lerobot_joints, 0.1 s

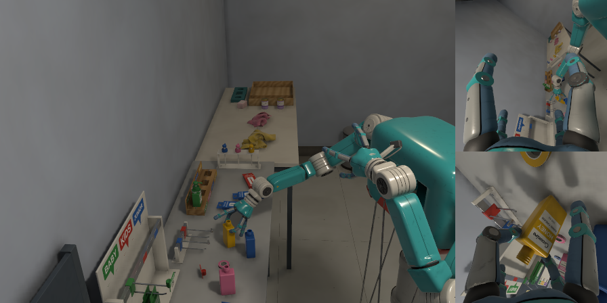R joints 23 39 -21 76 -140 39 97, 608 -388 913, 73 12 -67, -16 99 1, 45, tips 0 -28 121, 80 0 120, 0 30 122, -79 0 120. L joints 52 41 -7 125 -74 58 -109, 348 69 1420, 3 -100 -7, -97 -1 -22, 126, tips 0 73 123, 73 0 123, 0 -73 123, -73 0 123. Torso joints 588. Base. Camera 907 1058 1956, -19 -88 -43, -97 23 -5
{"right_j1.pos": 23.0, "right_j2.pos": 39.3, "right_j3.pos": -21.4, "right_j4.pos": 76.0, "right_j5.pos": -140.1, "right_j6.pos": 39.2, "right_j7.pos": 96.6, "right_grip.pos": 35, "right_thumb_x.pos": 0.0, "right_thumb_y.pos": -27.9, "right_thumb_z.pos": 121.1, "right_index_x.pos": 79.9, "right_index_y.pos": 0.0, "right_index_z.pos": 120.4, "right_middle_x.pos": 0.0, "right_middle_y.pos": 30.0, "right_middle_z.pos": 121.9, "right_ring_x.pos": -79.5, "right_ring_y.pos": 0.0, "right_ring_z.pos": 120.4, "left_j1.pos": 52.1, "left_j2.pos": 40.9, "left_j3.pos": -6.7, "left_j4.pos": 125.4, "left_j5.pos": -73.7, "left_j6.pos": 58.1, "left_j7.pos": -109.5, "left_grip.pos": 100, "left_thumb_x.pos": 0.0, "left_thumb_y.pos": 72.7, "left_thumb_z.pos": 123.1, "left_index_x.pos": 72.8, "left_index_y.pos": 0.0, "left_index_z.pos": 123.1, "left_middle_x.pos": 0.0, "left_middle_y.pos": -72.8, "left_middle_z.pos": 123.1, "left_ring_x.pos": -72.8, "left_ring_y.pos": 0.0, "left_ring_z.pos": 123.1, "t1.pos": 587.9, "forward.pos": 0.0, "left.pos": 0.0, "turn_left.pos": 0.0}

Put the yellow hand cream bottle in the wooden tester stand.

{"right_j1.pos": 23.1, "right_j2.pos": 42.9, "right_j3.pos": -20.4, "right_j4.pos": 82.1, "right_j5.pos": -139.7, "right_j6.pos": 44.1, "right_j7.pos": 100.3, "right_grip.pos": 24, "right_thumb_x.pos": 0.0, "right_thumb_y.pos": 10.3, "right_thumb_z.pos": 93.1, "right_index_x.pos": 80.5, "right_index_y.pos": 0.0, "right_index_z.pos": 119.8, "right_middle_x.pos": 0.0, "right_middle_y.pos": -21.1, "right_middle_z.pos": 74.9, "right_ring_x.pos": -78.6, "right_ring_y.pos": 0.0, "right_ring_z.pos": 120.9, "left_j1.pos": 52.2, "left_j2.pos": 40.9, "left_j3.pos": -6.7, "left_j4.pos": 125.4, "left_j5.pos": -73.7, "left_j6.pos": 58.1, "left_j7.pos": -109.4, "left_grip.pos": 100, "left_thumb_x.pos": 0.0, "left_thumb_y.pos": 72.7, "left_thumb_z.pos": 123.1, "left_index_x.pos": 72.8, "left_index_y.pos": 0.0, "left_index_z.pos": 123.1, "left_middle_x.pos": 0.0, "left_middle_y.pos": -72.8, "left_middle_z.pos": 123.1, "left_ring_x.pos": -72.8, "left_ring_y.pos": 0.0, "left_ring_z.pos": 123.1, "t1.pos": 587.6, "forward.pos": 0.0, "left.pos": 0.0, "turn_left.pos": 0.0}
